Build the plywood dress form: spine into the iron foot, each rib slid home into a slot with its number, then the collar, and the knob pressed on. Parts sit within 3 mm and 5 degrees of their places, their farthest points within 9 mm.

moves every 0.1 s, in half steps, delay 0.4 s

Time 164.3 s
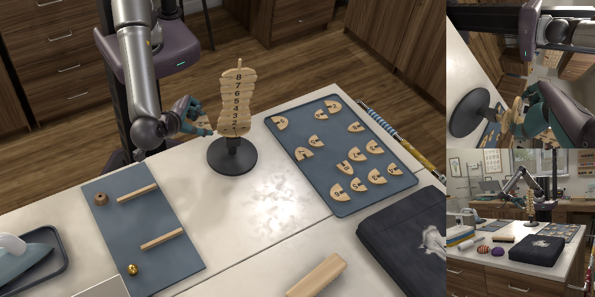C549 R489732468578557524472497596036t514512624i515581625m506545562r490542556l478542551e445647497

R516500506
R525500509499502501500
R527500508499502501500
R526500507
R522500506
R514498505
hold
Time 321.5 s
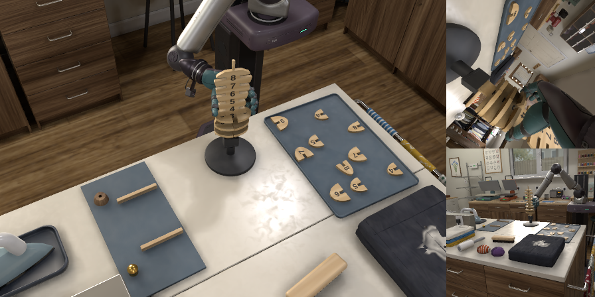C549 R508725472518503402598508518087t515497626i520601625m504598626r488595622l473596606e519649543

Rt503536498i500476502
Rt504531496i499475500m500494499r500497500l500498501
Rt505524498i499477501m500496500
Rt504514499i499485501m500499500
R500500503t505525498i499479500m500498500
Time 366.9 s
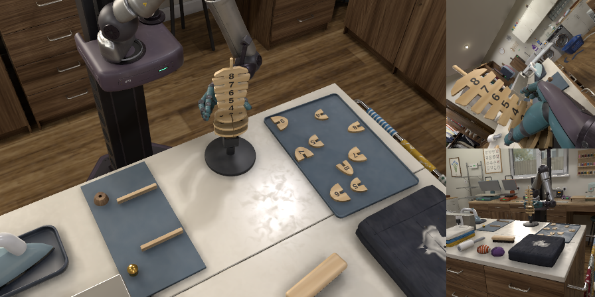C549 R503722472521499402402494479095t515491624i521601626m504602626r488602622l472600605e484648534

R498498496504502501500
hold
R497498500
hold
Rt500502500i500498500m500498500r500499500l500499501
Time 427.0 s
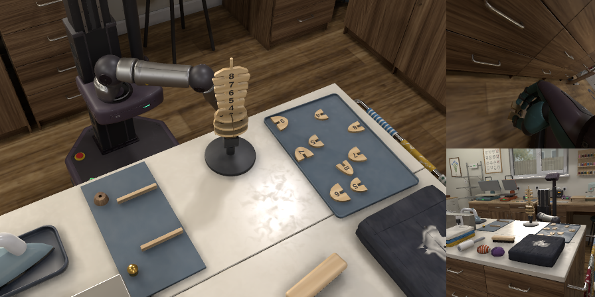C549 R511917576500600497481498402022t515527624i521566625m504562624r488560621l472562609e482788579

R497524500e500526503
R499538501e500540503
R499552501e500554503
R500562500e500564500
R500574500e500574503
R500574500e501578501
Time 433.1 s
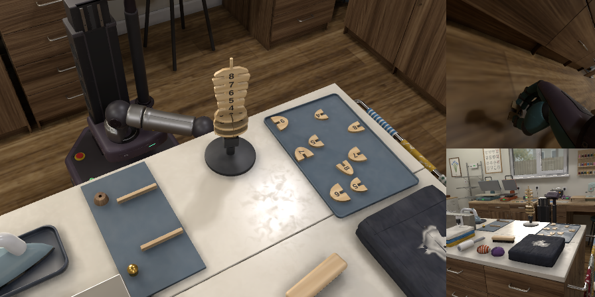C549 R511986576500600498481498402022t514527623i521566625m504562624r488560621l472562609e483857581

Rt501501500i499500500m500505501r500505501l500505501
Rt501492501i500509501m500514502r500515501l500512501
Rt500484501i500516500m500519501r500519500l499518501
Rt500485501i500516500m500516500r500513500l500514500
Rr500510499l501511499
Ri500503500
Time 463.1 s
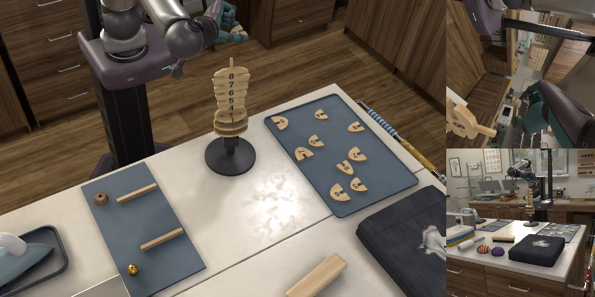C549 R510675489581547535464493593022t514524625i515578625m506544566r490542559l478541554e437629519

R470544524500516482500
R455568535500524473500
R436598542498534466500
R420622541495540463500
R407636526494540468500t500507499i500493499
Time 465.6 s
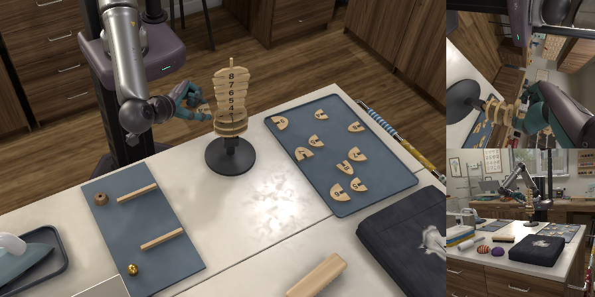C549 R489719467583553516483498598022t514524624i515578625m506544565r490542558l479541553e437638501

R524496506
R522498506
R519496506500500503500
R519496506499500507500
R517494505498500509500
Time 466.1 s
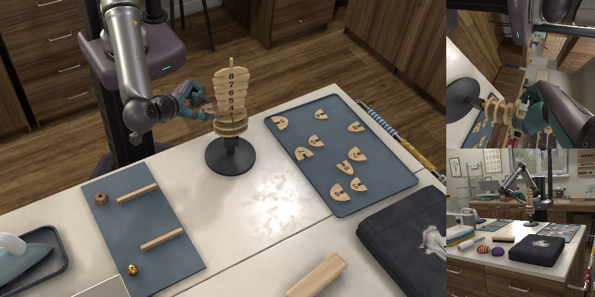C549 R491719467583554516483498598022t514524624i515578626m506544566r490542559l479541553e438638502

R514494505498500509500
R510496504
hold
hold
hold
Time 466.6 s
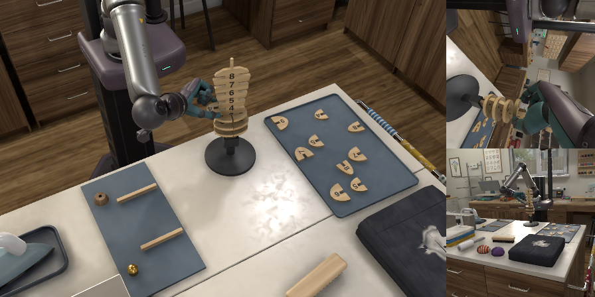C549 R496719468581556515483498598022t514524624i515578626m506544566r490542559l479541553e440638502

hold
R502500504
R503500503
hold
Rt499506499i501492499m500500501
Rt499508499i501491499m500501500r500500499
Rt500509499i501490499m500500499l500501499
Rt501510498i501489499m500500498r499501498
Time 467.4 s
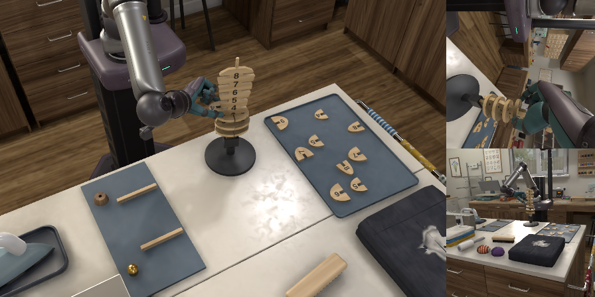C549 R497718469580558515483498599022t514524624i515578626m506544566r490542559l479541553e440638503

Rt501511497i501488498m500500498l500501498
Rt501512497m500501498r500501498
hold
hold
hold
R499500504t501509498i501491499
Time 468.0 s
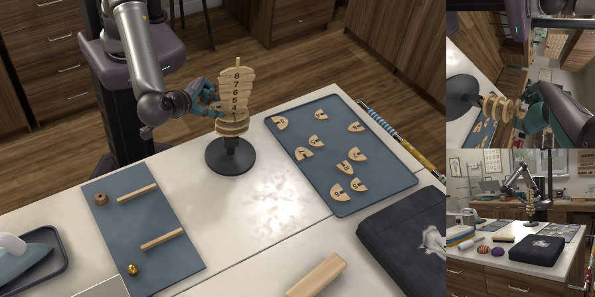C549 R497718468580558515483498599021t514525624i515578625m506545563r490543556l478542551e440638503

Rt500503500i500497500
Rt500499500i500501500
Rt500497500i500503500
Rt500495500i500505500
R499498501t501488500i500507500m500499505r500498503l500498504
Rt501491500i500503500m500500506r500498506l500499503
Ri500498500m500500506r500500505l501498505
Rm500500505r500500503l500500503
Rm500499504r500500502l500500503
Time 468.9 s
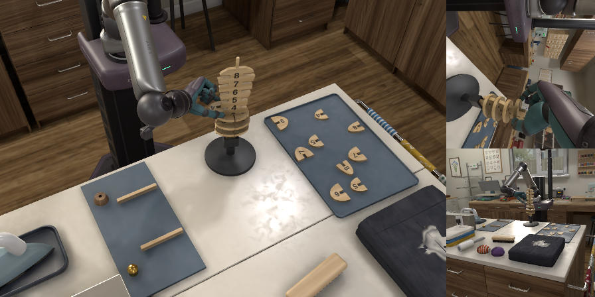C549 R497719469580558515483498599026t514522624i515580625m506545563r490543556l478542551e440638503

Rt501494500i500505500m500499503r500500502l500500502
R489498501t501482500i500517500m500499502r500500502
R476498497t500477498i500520499r500500502l500500501
R456496492t500483498i500516498l501500501
R440494486501502501500r500499501
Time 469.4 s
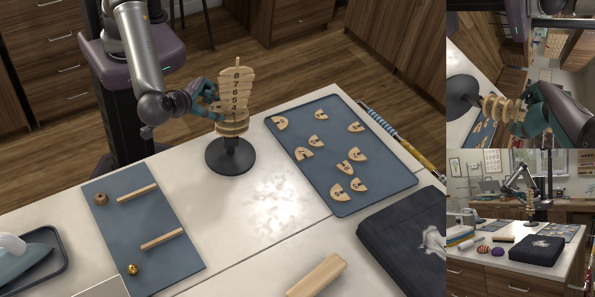C549 R497718469580558515483498599036t515512624i515582625m506544572r490541562l478540557e440638503

R435490474506510503500r500499501
R439486464514522505500l500499501
R443482449523536507500
R447476439530550508500
R448472435536560508500
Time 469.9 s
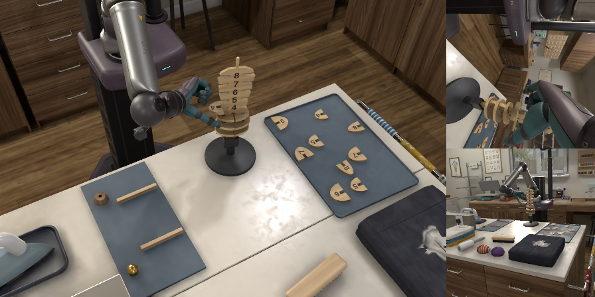C549 R492718468580558515483498599071t515488623i515605624m506543574r490541565l479540559e439637503

R451466435540566506500
R454464437544568505500
R457464443544568502500
R460464448544570499500
R464462454544570496500
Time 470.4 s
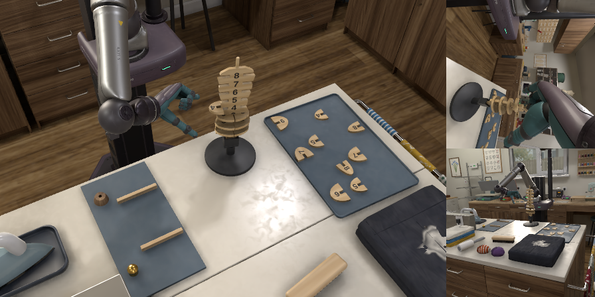C549 R482715458580560505507483598071t515488623i515605624m506543574r490540566l479539560e434638501

R465462461542570495500
R468462466545568492500
R470462470542568489500
R472462475542570486500
R474462482540570482500
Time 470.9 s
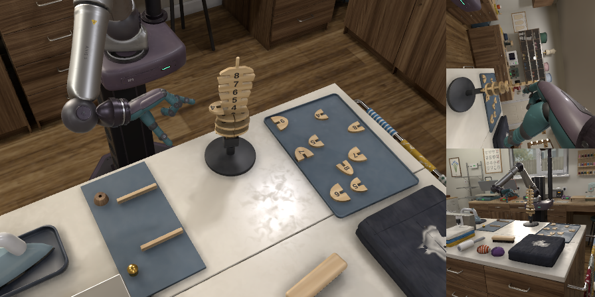C549 R474709447577563489544460580071t515488623i515605624m506543574r490540566l479539560e429637502

R477462487540570479500
R477464493537570477500
R480464498537568474500
R482464505535568473500
R485466511534568468500
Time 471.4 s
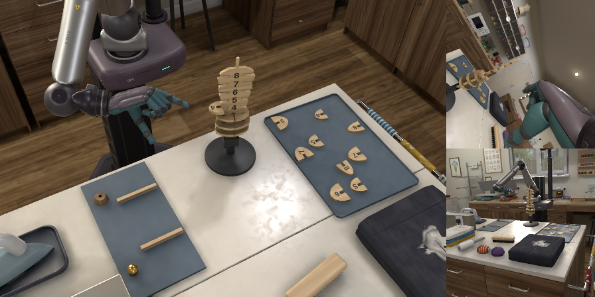C549 R468701439571564471570437534071t515488623i515605624m506543574r490540566l479539560e426632510

R488466516532568467500
R491468522529568464500
R492470527525568463500
R495474533523568462500
R498476541520568459500
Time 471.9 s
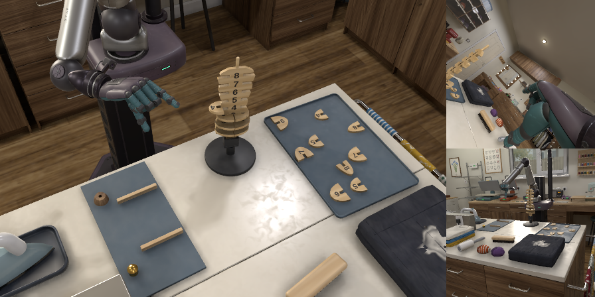C549 R464694438565561455562423485071t515488623i515605624m506543574r490540566l479539560e426626526

R502480545520566456500
R506484551517562457500
R507490552513558458500
R511494553510554458500
R513498555508554459500
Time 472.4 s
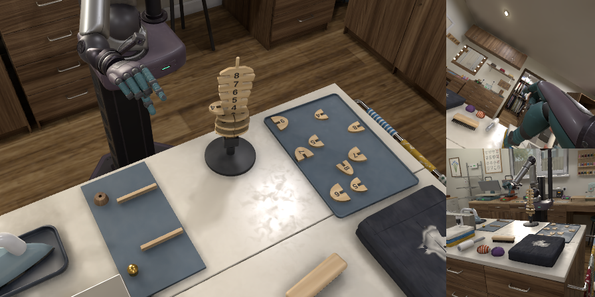C549 R463689441557556440531417453071t515488623i515605624m506543574r490540566l479539560e426622547

R516502557506552457500
R520508564506554454500
R525516574504556450500
R534528582501556445500
R543538590500556441500
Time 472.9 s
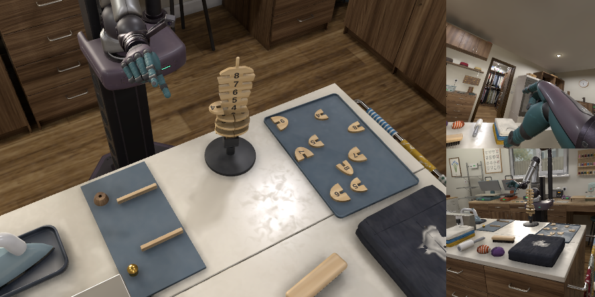C549 R465685450545547424487420442071t515488623i515605624m506543574r490540566l479539560e422623563

R553554593495552437500
R566566597491548435500
R576586595486542431500e685556351
R587602589482534430500e707574398
R593616576479524430500e713586457
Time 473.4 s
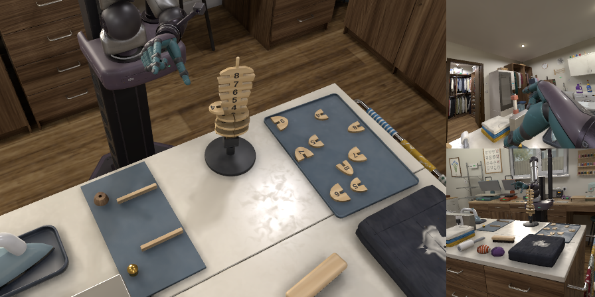C549 R471687464529535411439435455071t515488623i515605624m506543574r490540566l479539560e425622553

R595624559478514432500e703592510
R586620536480504439500e671586540
R570608515482496449500e634576551
R551580497487494464500e590558543
R533552487492494476500e557540529
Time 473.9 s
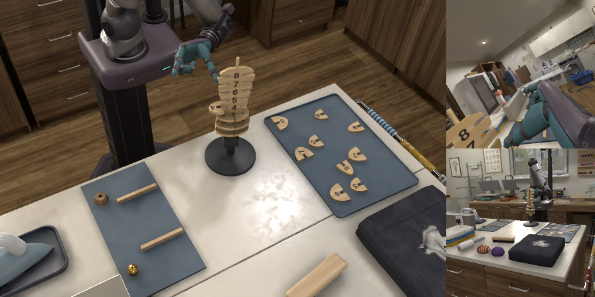C549 R485703480516519403408467478071t515488623i515605624m506543574r490540566l479539560e457631528

R518528486e529520518
hold
hold
hold
hold
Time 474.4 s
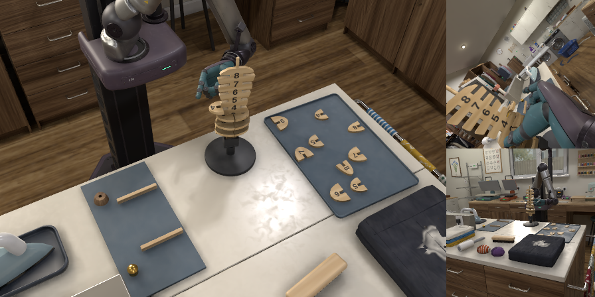C549 R499721484519502402402495481071t515488623i515605624m506543574r490540566l479539560e482645535

hold
Rt500497499i501504499m500501504r500500501
Rt500490496i503512494m499510522r499501513l500500502
Rt500483490i504517490m497542539r497519538l499505527
Rt501480486i505520486m499573531r494560545l495536545
Rt499487488m501570510r496586522l490579525
Rt499493493i502508492m499541496r500567499l491578494
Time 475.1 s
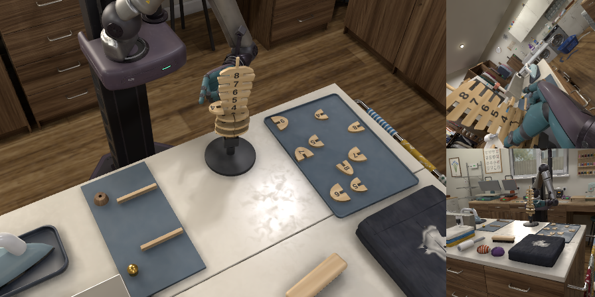C549 R500723483520501402402498480072t515487623i515606624m506543575r490540566l479539560e484646536

Rm499519493
Rt500499499r502510494l500514487
Rt501503503i500495505m500497504r501497504l502498503
R500498494t500511509i500488510m500489510r500489509l502492508
R502498486t500512509i500487510m500488509r500488510l502491509
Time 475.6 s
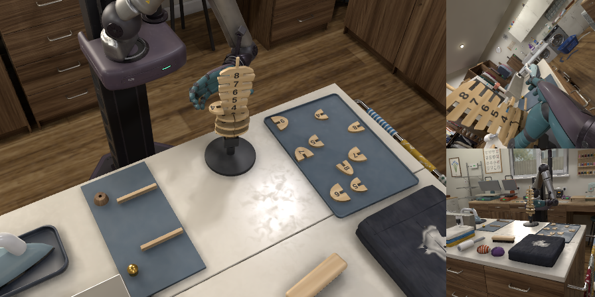C549 R500723483520501402402498480096t515465607i521628609m505622612r485621610l470610597e484646536

R507498474500498503500t500511507i500487509m500488508r500488508l501494506
R511498464499498504500i500494504m500494504r500494504l500495504
R513498458499498507500t500504502i500495502m500496502r500496502
R513498455t500503502i500498501m500498501
R510498458499500507500t500500501i500498501
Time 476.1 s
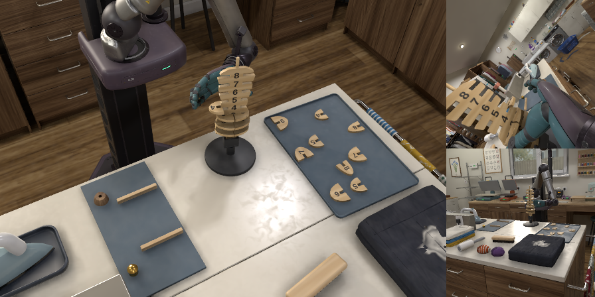C549 R500723482520501402402498480096t515473614i521619616m504619618r487619614l472614595e484646536

R509498465t500498499i500497502m500498501
R504498477499500504500t500498499i500500501m500501500
Rt500503501i500501500m500501500
R497498495500498500500i500501499
R494498497503500497500i500501499
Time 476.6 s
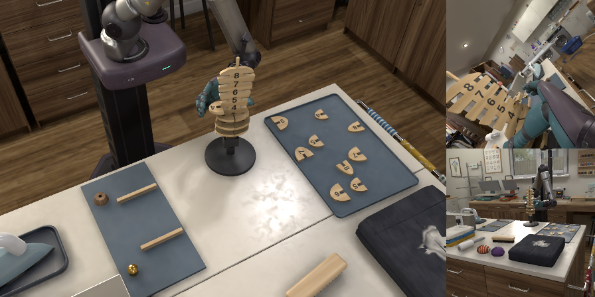C549 R503723474521501402402494479096t515481619i521611621m504612622r487613618l472610599e484647533

R490498496503500494500i500501499
R487498496504500493500
R486500495504500493500
R488500495505500494500
R490500496504500496500
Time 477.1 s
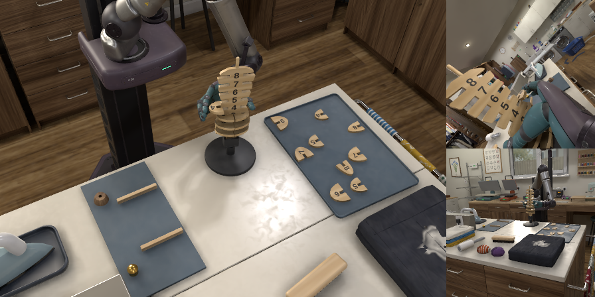C549 R504723471521501402403493479096t515483620i521611621m504612622r487613618l472609599e485648532

hold
R496498499
R500498500
R501498501
hold
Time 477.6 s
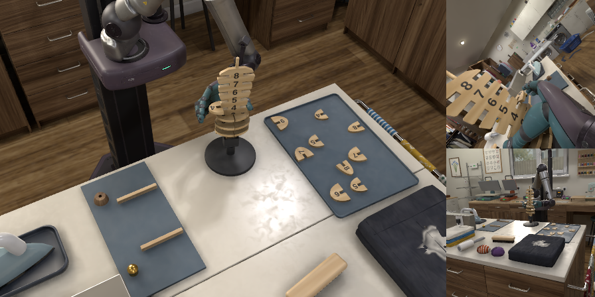C549 R503723470521503402402497478096t515482620i521612621m504612622r487613618l472609599e483646532

hold
hold
hold
R500498506497500503500
R502498510495502503500t500503502i500496502m500496502r500496502l500497502
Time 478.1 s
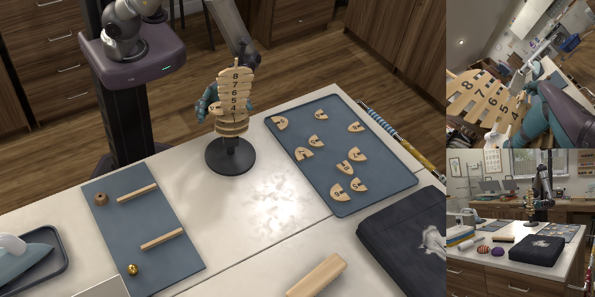C549 R503723470521503402402498479096t515482620i521612621m504612622r487613618l472609599e482646532

R502498510495502503500t500507502i500496501m500497500
Rt500502501i500497502m500497501r500497502
Rt500507502i500497501m500498501l500499501
R499500501499500501500t500519504i500491503m500494502
Rt500532503i499484503m500490501r500496501l500496502
Rt500523503i500488503m500494501l500496502
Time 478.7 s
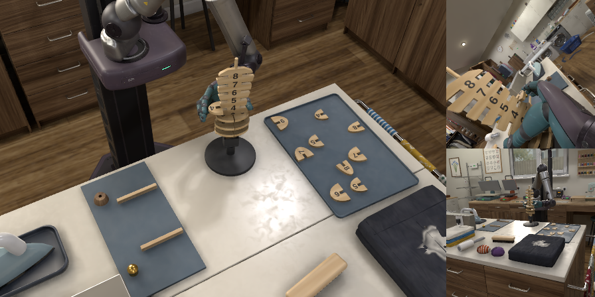C549 R503723471521502402402496479096t515485621i521609622m504609623r487610620l472607600e484647532

R496498499501500501500t498521504i500481505m500491501r500492501l500494503
R494498497t498492499i501496502m500506500r500501500l500499501
Rt497489497i501498501
Rt497490497i501501500l500503499
Rl500502499
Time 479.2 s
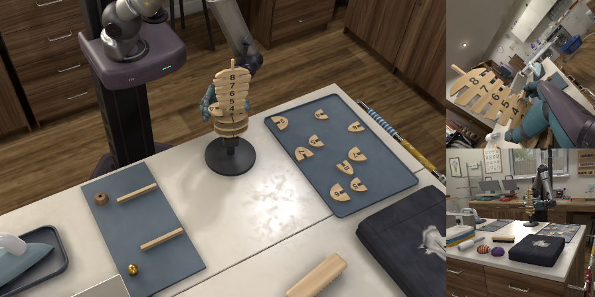C549 R504723472521501402402495479092t517496624i520606623m504600625r488605622l472603603e484647532

Rt500501500i500501499l500502499
Ri500501500
R497498500
Rt501500500i500502499m500502499r500502499l500502499
R497498500501500499500
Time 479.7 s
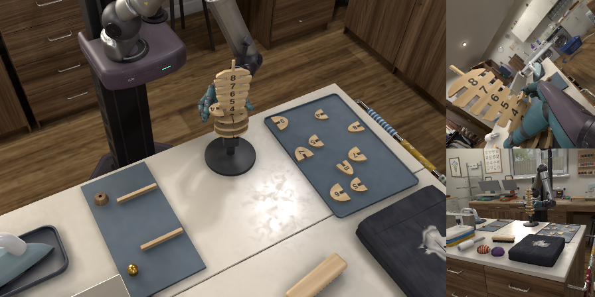C549 R503723471521502402402495479096t514484622i522605624m504606625r488606622l472603603e484647532

Rm500501500
hold
hold
hold
hold
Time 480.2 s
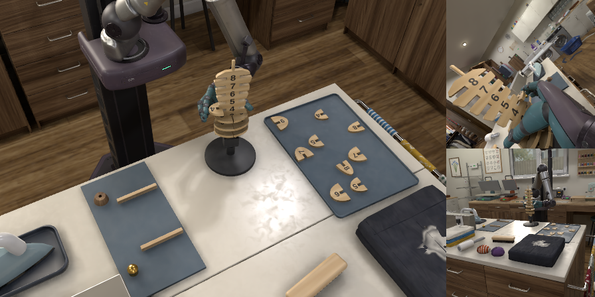C549 R504723471521502402402495479096t515486622i522607623m504608624r487608621l472606601e484647532

hold
R499498499
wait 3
R499500501501500499500
hold
Rt500504502i499497502m500496501r500496501l500497502
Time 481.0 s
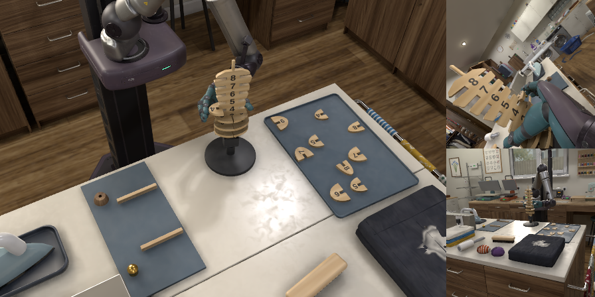C549 R504723471521503402402495479096t516487622i522607623m504608625r487608621l472606601e484647532

R499498501501502501500
R499498501500502503500
R500498503499502504500i500497501r500498500
R502498504i500496501r500499500
hold
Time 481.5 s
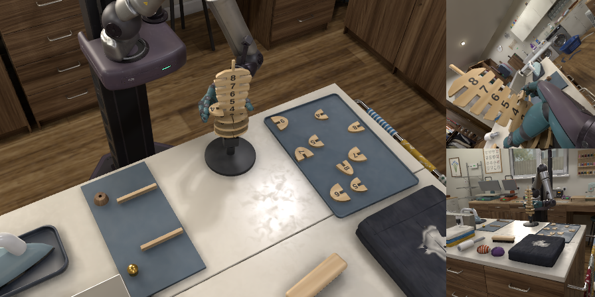C549 R504723471521503402402496479096t515487622i521607623m504607625r487607621l472605602e484647532

Ri500497501
hold
Rt499504501i500496502m500496500r500497500l501497501
Rt499509502i500494502m500499500r500494500l501495503
Rt500518503i500489502m500498500
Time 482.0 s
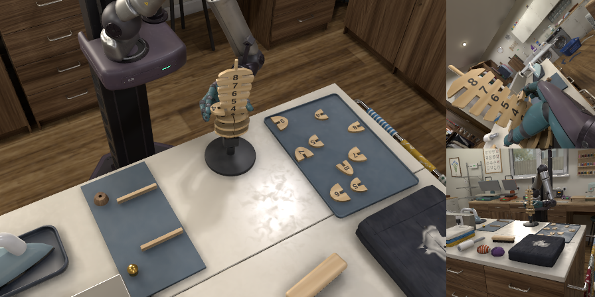C549 R504723471520503402402494480096t516490624i521604625m504604626r488604621l472603603e484647532

Rt500527503i500484503m500496500
Rt500528503i500483503m500495500
R496498499t499499500i500498501m500500499r500503500l500502499
Ri500498500
R497498500t498495498m500502500r500502500
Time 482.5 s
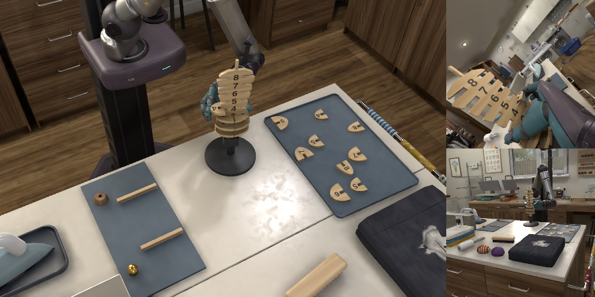C549 R505723472520503402402494480094t516493625i521603625m504601626r488598621l472598606e484647532

R501498501499502501500t498498499
Rm500499500r500495500l500498501
Rt500509502i500495501m500496500r500494500l500495502
Rt501522503i500488502m500493500r500495500l500496502
Rt501533503i500482503m500491501
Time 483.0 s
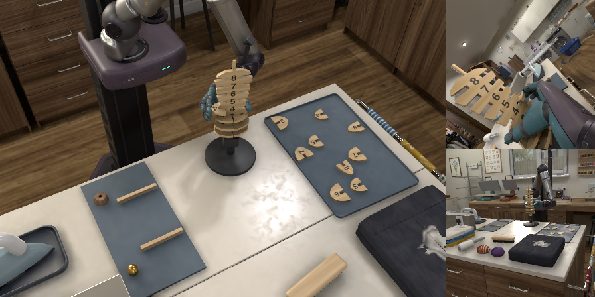C549 R504722471520503402402494480092t516493625i521601625m504600625r488601621l472600605e484647532

Rt500528502i500483503m500494500
R499500501t499522500i500482502m500496500r500497500l500498501
R499500501501500499500t498514500i500483502m500500499l500498501
Rt498523500i500478502m500498500
Rt498529499i500477502m500497500
